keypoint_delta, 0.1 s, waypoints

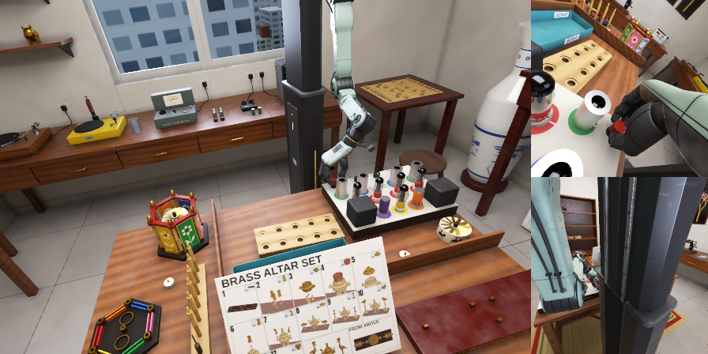R 216 723 990, 0 100 -1, -99 0 -15, 20, tips 19 34 148, 31 72 150, 8 75 150, -13 49 79. Base. Camera 818, -6 56 82, 99 10 0

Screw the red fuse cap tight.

R501500499488500494509500509t501512498i499497499m500494498r500500497 B500500500
